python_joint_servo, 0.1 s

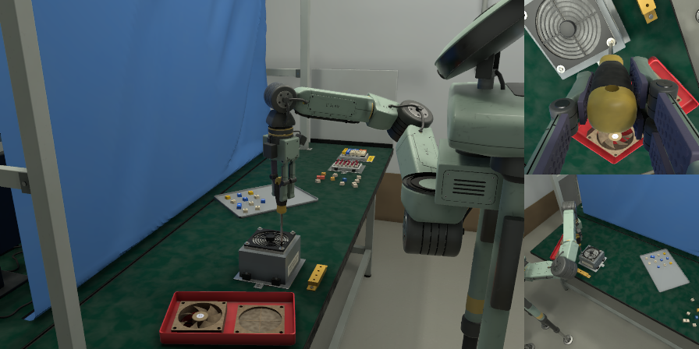R joints 82 114 -67 111 -59 101 155, 601 -136 272, 0 -1 -100, -87 49 0, 30. Torso joints 605. Base. Camera 240 1002 712, 32 -89 -31, -94 -34 -2
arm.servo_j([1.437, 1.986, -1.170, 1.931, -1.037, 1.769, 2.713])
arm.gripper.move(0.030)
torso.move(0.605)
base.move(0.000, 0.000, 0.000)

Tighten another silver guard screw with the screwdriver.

arm.servo_j([1.397, 1.899, -1.119, 1.932, -1.092, 1.849, 2.287])
arm.gripper.move(0.021)
torso.move(0.606)
